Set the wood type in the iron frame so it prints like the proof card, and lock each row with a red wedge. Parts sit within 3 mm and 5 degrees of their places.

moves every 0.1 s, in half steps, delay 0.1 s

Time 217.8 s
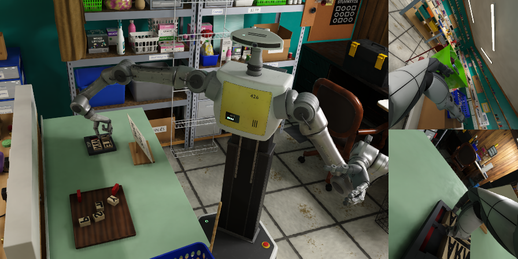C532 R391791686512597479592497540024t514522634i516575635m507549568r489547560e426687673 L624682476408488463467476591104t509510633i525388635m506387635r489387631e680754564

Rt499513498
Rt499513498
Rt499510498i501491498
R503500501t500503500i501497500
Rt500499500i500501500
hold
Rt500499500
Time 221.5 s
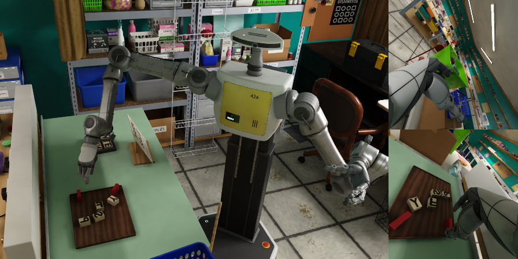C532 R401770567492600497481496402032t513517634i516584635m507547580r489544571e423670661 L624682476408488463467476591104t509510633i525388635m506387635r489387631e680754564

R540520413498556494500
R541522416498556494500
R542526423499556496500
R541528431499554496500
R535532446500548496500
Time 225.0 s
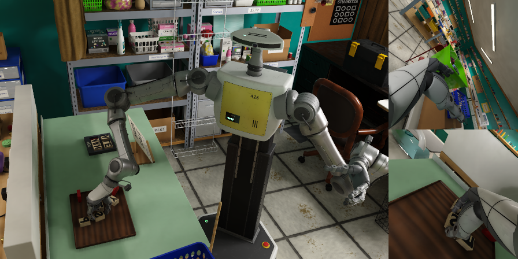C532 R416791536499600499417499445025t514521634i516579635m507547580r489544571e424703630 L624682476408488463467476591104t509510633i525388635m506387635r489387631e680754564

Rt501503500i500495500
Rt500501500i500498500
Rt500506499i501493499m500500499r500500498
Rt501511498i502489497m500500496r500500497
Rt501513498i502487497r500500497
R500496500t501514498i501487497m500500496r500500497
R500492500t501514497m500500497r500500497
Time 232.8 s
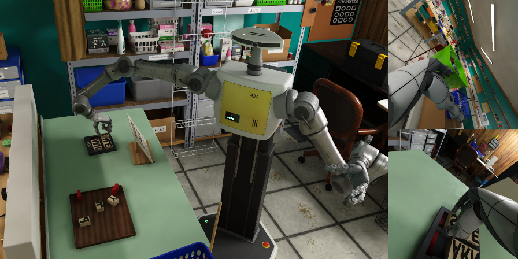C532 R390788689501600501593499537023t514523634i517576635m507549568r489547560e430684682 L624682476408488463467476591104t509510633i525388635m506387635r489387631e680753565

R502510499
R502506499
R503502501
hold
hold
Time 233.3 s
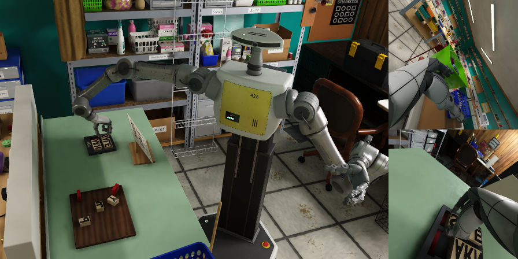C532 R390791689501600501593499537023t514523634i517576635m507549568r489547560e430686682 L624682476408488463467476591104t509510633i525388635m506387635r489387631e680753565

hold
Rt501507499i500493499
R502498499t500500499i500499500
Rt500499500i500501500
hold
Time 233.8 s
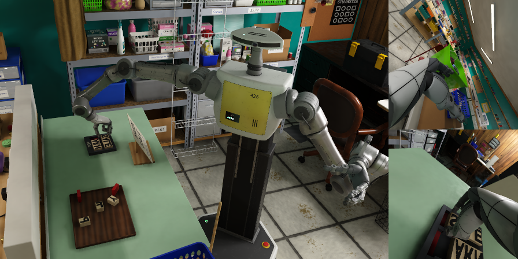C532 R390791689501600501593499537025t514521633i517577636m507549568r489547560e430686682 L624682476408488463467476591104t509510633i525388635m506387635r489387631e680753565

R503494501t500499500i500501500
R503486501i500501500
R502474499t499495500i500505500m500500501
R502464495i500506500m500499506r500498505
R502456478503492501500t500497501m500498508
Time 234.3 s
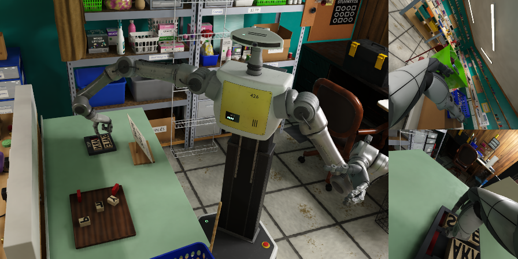C532 R390787689501600501593499537030t513518633i517580635m507549568r489547560e430684682 L624682476408488463467476591104t509510633i525388635m506387635r489387631e680753565

R501452457505482507500m500498508r500499506
R501456429506468515500m500500506r500499506
R507466410508458521500m500500504r500499505
R510476396509452524500r500499504
R513482391509452524500r500499502
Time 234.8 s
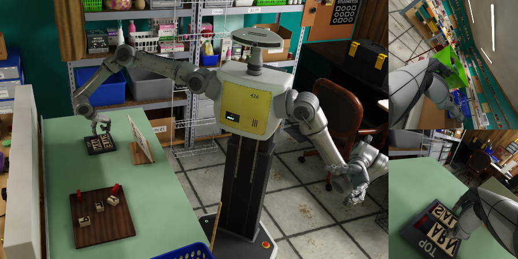C532 R390778673488599505580506559032t513517634i517584635m507547579r489544570e429669680 L624682476408488463467476591104t509510633i525388635m506387635r489387631e680753565

R516486387509452524500m500500501
R519490386508450522500
R523492385507450519500
R525496384506450517500
R527496383505448513500
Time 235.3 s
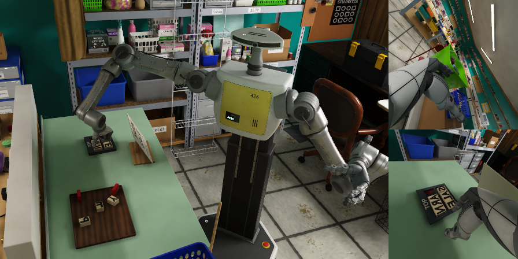C532 R393775640466594501540514590032t513517634i517584635m507547580r489543571e426670672 L624682476408488463467476591104t509510633i525388635m506387635r489387631e680753565

R530498380506448511500
R532500381508448505500
R537502382510448503500
R540504383509446501500
R540504385511446500500
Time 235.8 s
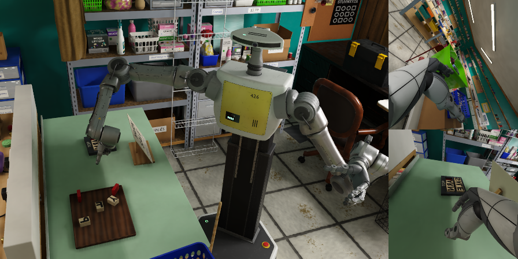C532 R401775611463593491498509600032t513517634i517584635m507547580r489543571e422680661 L624682476408488463467476591104t509510633i525388635m506387635r489387631e680753565

R542504388512446498500
R546506389511446496500
R547508393511444496500
R549510396511444496500
R550512405511444494500
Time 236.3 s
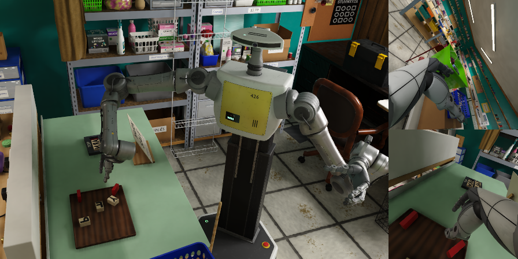C532 R413778579474595485447499585032t513517634i517584635m507547580r489543571e421693638 L624682476408488463467476591104t509510633i525388635m506387635r489387631e680753565

R549514413507448495500
R542514431504452494500
R534516449502458495500
R522514468500468496500
R515512482499478498500
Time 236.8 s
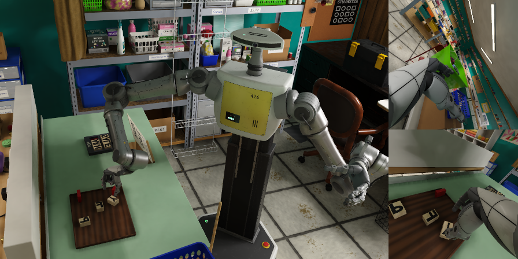C532 R423781563485597482419498559032t513517634i517584635m507547580r489543571e423696628 L624682476408488463467476591104t509510633i525388635m506387635r489387631e680753565

R506508493497488499500
R502504499497494499500
hold
R501498502500500500500
hold
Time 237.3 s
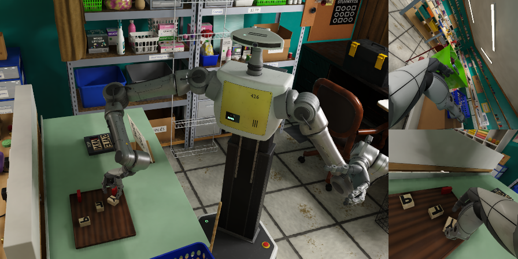C532 R424783561487597480414499552032t513517634i517584635m507547580r489543571e423697628 L624682476408488463467476591104t509510633i525388635m506387635r489387631e680753565

hold
hold
hold
R499500503
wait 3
R501506502
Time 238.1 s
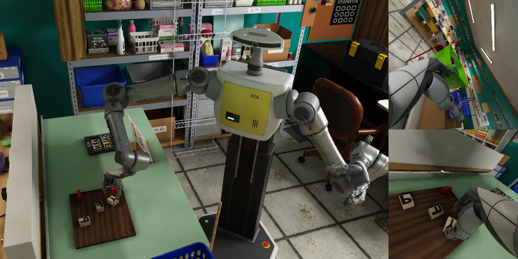C532 R424783561487597480415499552032t513517634i517584635m507547580r489543571e423697627 L624682476408488463467476591104t509510633i525388635m506387635r489387631e680753565

R501512502
R499520503
R498524501
R501526502
R503522501
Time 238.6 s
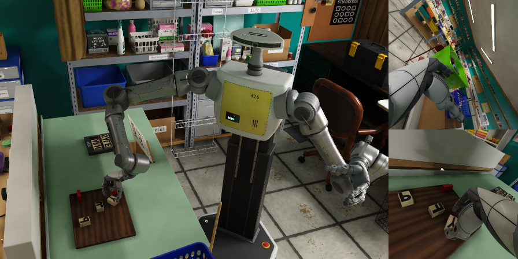C532 R424788561487597480415499552032t513517634i517584635m507547580r489543571e423699627 L624682476408488463467476591104t509510633i525388635m506387635r489387631e680753565

R501516502
R499508503
hold
hold
hold
Rt501503500i500497500
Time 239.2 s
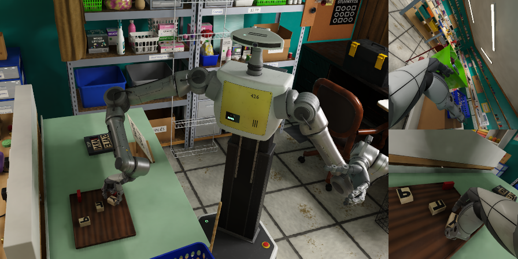C532 R424791561487597480415499552032t513517634i517584635m507547580r489543571e424701626 L624682476408488463467476591104t509510633i525388635m506387635r489387631e680753565

Rt501505500i500495500
hold
Rt501504500i500495500
Rt501504500i500495500
Rt501504500i500495500
Rt500503499i500497499
Rt500507498i500493498m500500498r500500498
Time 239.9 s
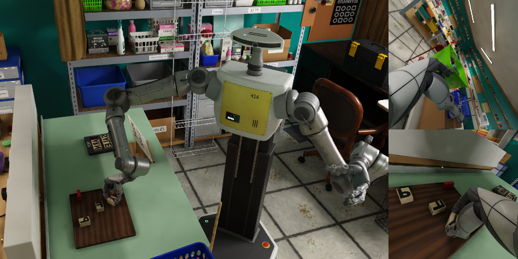C532 R424791561487597480415499552024t514522635i516578636m507547580r489543571e424701626 L624682476408488463467476591104t509510633i525388635m506387635r489387631e680753565

Rt501512497i501488497m500500496r500500497
Rt501513498r500500497
R501496502t501513498i502488498m500500496r500500497
R503492501t501513498m500500497r500500497
R501482502t500512498m500500497r500500497
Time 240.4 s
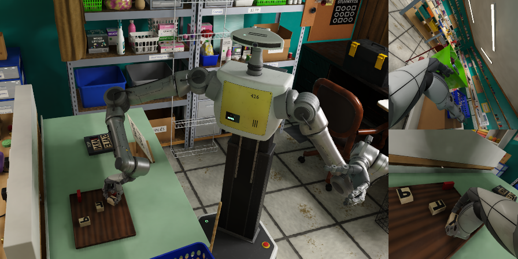C532 R424791561487597480415499552022t514523634i517577635m507547575r489543567e424701626 L624682476408488463467476591104t509510633i525388635m506387635r489387631e680753565

R501470502t500512497i501487497m500500497r500500497
R495456508501502502500t500512497m500500497r500501497
R487442518501506502500t500512497m500500497r500501497
R472440538499518503500t500513498m500500497
R453450562497536503500t500513498m500501497r500501498
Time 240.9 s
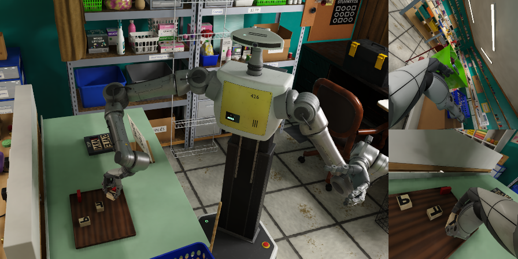C532 R422780563485597480416498555022t514523634i516576635m507547571r489544562e422694631 L624682476408488463467476591104t509510633i525388635m506387635r489387631e680753565

R440466586497550503500t500513498
R435474599498554505500t500513498m500502499r500501499
R435482607496554506500t500513498r500502499
R437488611495554504500t500513498
R440492614495554504500t500513497
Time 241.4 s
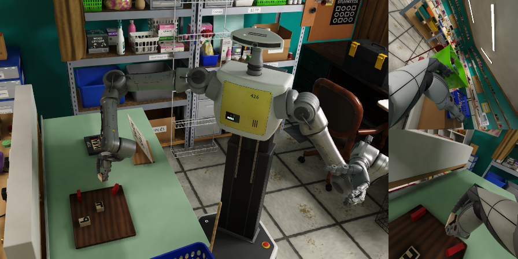C532 R406773587474595486448498585023t514523634i516576635m507549568r489546560e421685647 L624682476408488463467476591104t509510633i525388635m506387635r489387631e680753565

R445494615495554504500t500513497
R447496616494554502500t500513497
R450498617494554502500t500513498
R453500620494554502500t500513498
R456502621494554500500t500513498
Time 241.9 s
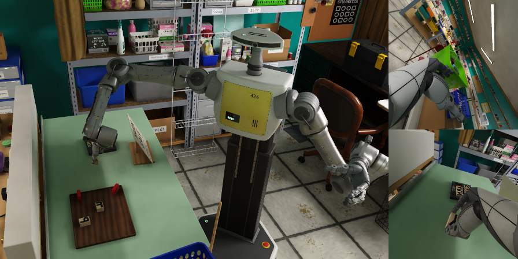C532 R393772614467594494489502599023t514523634i516576635m507549568r489547560e422679659 L624682476408488463467476591104t509510633i525388635m506387635r489387631e680753565

R459504620494554500500t500513497
R462504621495554498500t500513497
R464506620495554498500t500513497
R468506619496554495500t500513498
R471510617498556494500t500513498
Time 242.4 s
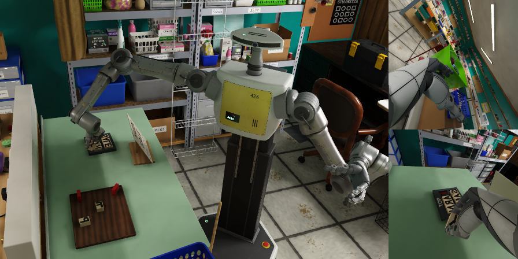C532 R381774648468595507542508591023t514523634i516576635m507549568r489547560e426671672 L624682476408488463467476591104t509510633i525388635m506387635r489387631e680753565

R475512616497556493500t500513498
R480516612499556492500t500513497
R485518604501554491500t500513497
R492520586501548491500t500513497
R495520566502540493500t500513498
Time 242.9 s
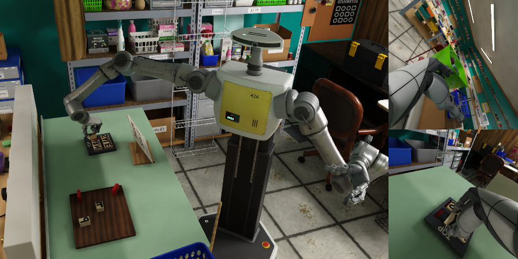C532 R376779677483597519580503559023t514523634i516576635m507549568r489547560e426681675 L624682476408488463467476591104t509510633i525388635m506387635r489387631e680753565

R498520546502532495500t500513498
R500518528501522497500t499513498
R501512515502514499500t499513497
R502504506t499513497
R503500501500502500500t499513497
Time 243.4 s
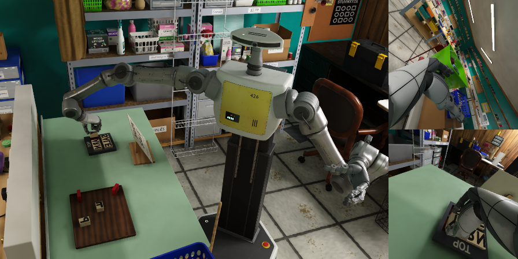C532 R375784686491597522592499540023t514523634i516576635m507549568r489547560e427691673 L624682476408488463467476591104t509510633i525388635m506387635r489387631e680753565

R503498501t499513497
Rt499513498
Rt499513498
Rt499513498
Rt499513497
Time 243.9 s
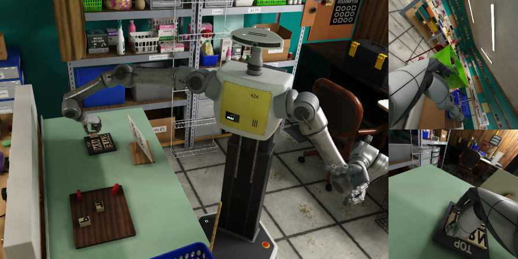C532 R375784686491597522592499540023t514523634i516576635m507549568r489547560e427692673 L624682476408488463467476591104t509510633i525388635m506387635r489387631e680753565

Rt499513497
R504496500t499513497
Rt499513497
Rt499513497
Rt499513498
Rt499513498
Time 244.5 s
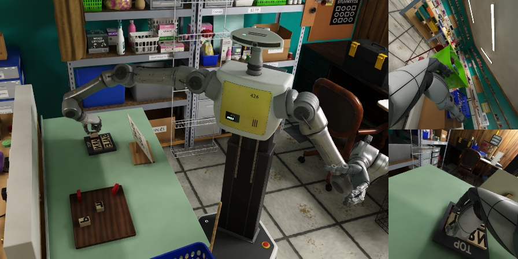C532 R376784686491597522592499540023t514523634i516576635m507549568r489547560e427691673 L624682476408488463467476591104t509510633i525388635m506387635r489387631e680753565

R502498499t499513498
R502502499t499513497
R503506501t499513497
R503508501498500501500t498513497
R503508501t498513497
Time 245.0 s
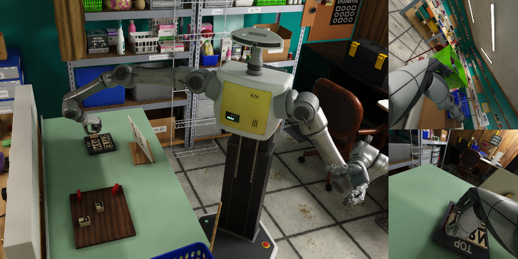C532 R375785686491597522592499540023t514523634i516576635m507549568r489547560e427693673 L624682476408488463467476591104t509510633i525388635m506387635r489387631e680753565

R503508501t498513497
R503508501t498513497
R503508501t498513498
R503510501t498513498
R503510501t498513498
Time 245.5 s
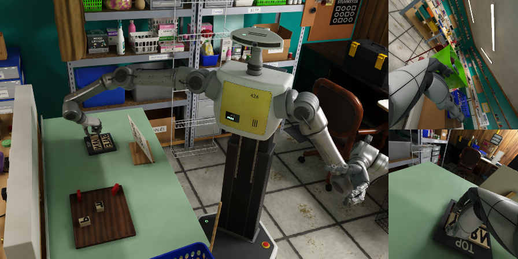C532 R376788686491597521592500540023t514523634i516576635m507549568r489547560e427695672 L624682476408488463467476591104t509510633i525388635m506387635r489387631e680753565

R501508502t498513497
R501508504t498513497
R501508504t498513497
Rt498513497
Rt498513497
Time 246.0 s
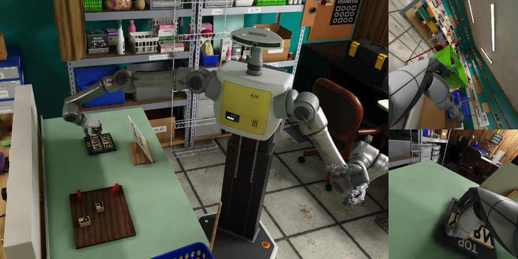C532 R375791686491597521592500540023t514523634i516576635m507549568r489547560e427698671 L624682476408488463467476591104t509510633i525388635m506387635r489387631e680753565

Rt498513497
Rt498513497
Rt498510498i501491498
R503498501t499503500i500497500
R503500501t500499500i500501500
hold
R503498501t500499500
R501494502t500499500i500501500
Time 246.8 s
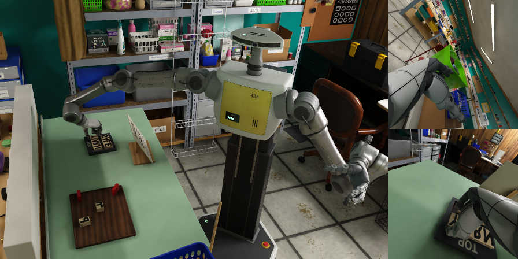C532 R375791686491597521592500540025t514522634i516578635m507549568r489547560e427698671 L624682476408488463467476591104t509510633i525388635m506387635r489387631e680753565

R501488502t499497500i500503500
R502476499t499495500i500504500
R505464496t499497500m500500501r500499501
R513454482496504501500i500502500m500499506r500498505
R521448464495506504500m500498508r500497507
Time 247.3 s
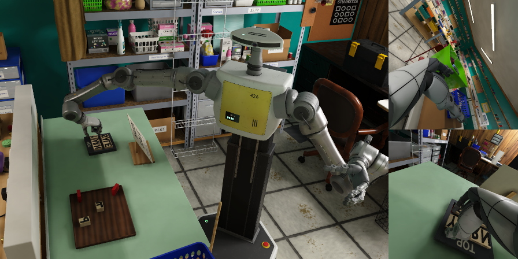C532 R375786686491597521592500540032t513518634i516582635m507549569r489546561e427691674 L624682476408488463467476591104t509510633i525388635m506387635r489387631e680753565

R533454441489510511500i500501500m500498508r500497507e500412523
R543464422485512516500m500500506r500499506
R554472405481514522500r500500504
R557478395477514525500m499500502
R561484390477514524500m499500501
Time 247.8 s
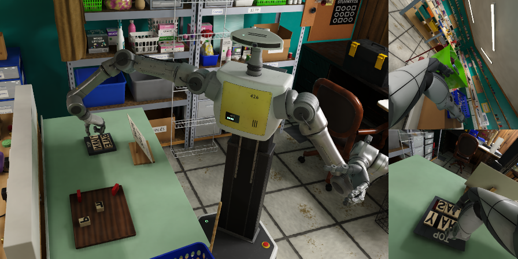C532 R384777667478597512594517530031t513518634i516583635m507547579r489544570e429668679 L624682476408488463467476591104t509510633i525388635m506387635r489387631e680754564

R562490387478516521500m500500501r500500501
R561494383479516518500
R559496384480516514500
R558498382479516506500
R558500382478516499500
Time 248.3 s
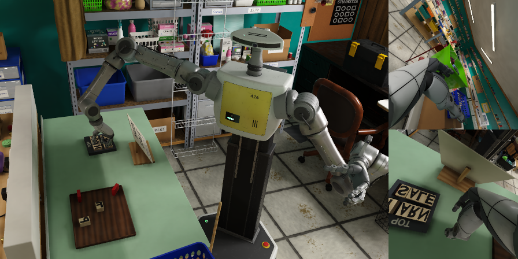C532 R399775637463593500592537513031t513518634i516583635m507547580r489544571e430661678 L624682476408488463467476591104t509510633i525388635m506387635r489387631e680754564

R558502380478516491500
R556504381475514486500
R553506384473514478500
R552508387471514473500
R549510392467514470500
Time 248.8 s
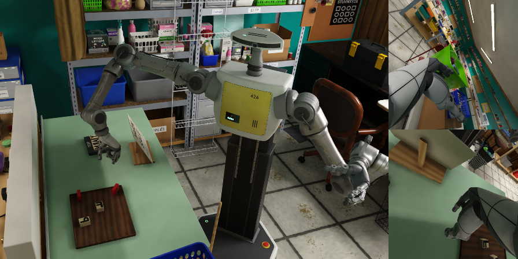C532 R412776609470595488595530496031t513518634i516583635m507547580r489544571e427670675 L624682476408488463467476591104t509510633i525388635m506387635r489387631e680754564

R547514402467512470500
R539516417467512474500
R532518432471510479500
R522518451476510488500
R516518468482508492500
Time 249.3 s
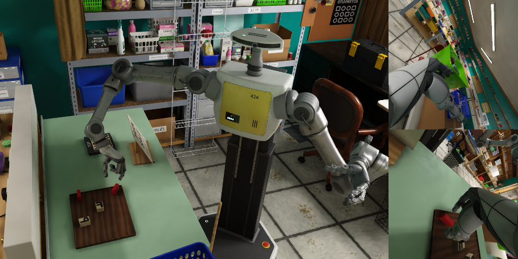C532 R424780583492593464598501480031t513518634i516583635m507547580r489544571e426690672 L624682476408488463467476591104t509510633i525388635m506387635r489387631e680754564

R511512483
R506506493496502500500
R504500499498502501500
R503500501
hold
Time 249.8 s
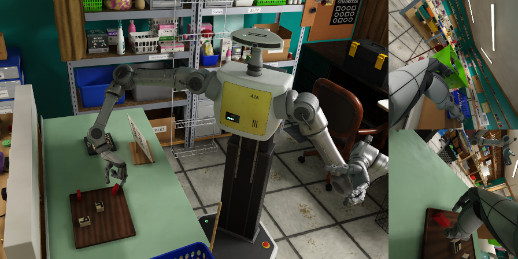C532 R425782580492591458597497477031t513518634i516583635m507547580r489544571e427693672 L624682476408488463467476591104t509510633i525388635m506387635r489387631e680754564

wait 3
R501498502
hold
hold
R501500502t500501500i500498500
R501502502t501505500i500495500
R501506502t501508500i500492500
R500510500t502510500i500490500
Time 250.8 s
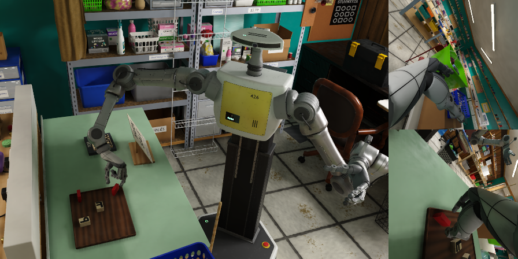C532 R425783580492591458597497477027t514520634i516580635m507547580r489544571e427694672 L624682476408488463467476591104t509510633i525388635m506387635r489387631e680754564

R500512500t500501500i500498500
R501514502t500505499i501494499m500500498r500500498
R501514502t500499500i500498500m499500500r500499500
R503514501t501503500i500497500m500500501r500500501
R503510501t500502501r500500501
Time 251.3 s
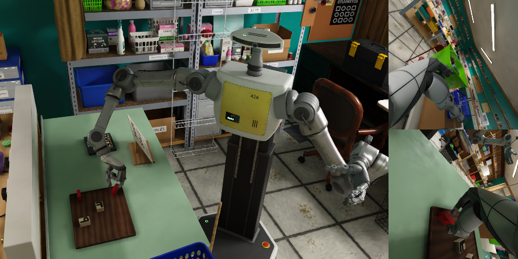C532 R425787580492590458597497477017t515527634i517572635m507547580r489543571e427697672 L624682476408488463467476591104t509510633i525388635m506387635r489387631e680754564

Rt501503500
R501500502i500497499m500500499
Rt501507498i501491498m500500497r500500497
Rt500501500i499500500m499500500r500500499
Rt500504500i500498500m499500500
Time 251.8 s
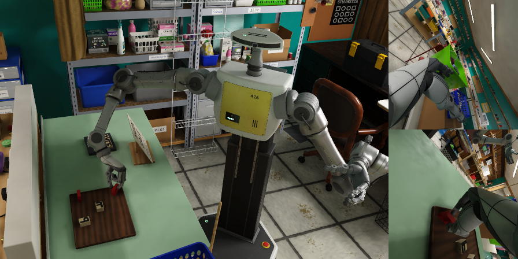C532 R425788580492591458597497477008t516533633i517566634m507547578r489543570e427698671 L624682476408488463467476591104t509510633i525388635m506387635r489387631e680754564

Rt500507499i500495499m500500497r500501498
Rt500500501i500501501m500500501r500500501
Rt500501501i500499501
Rt499500500i500501500
Rt501511497i501490497m500500498r500500499
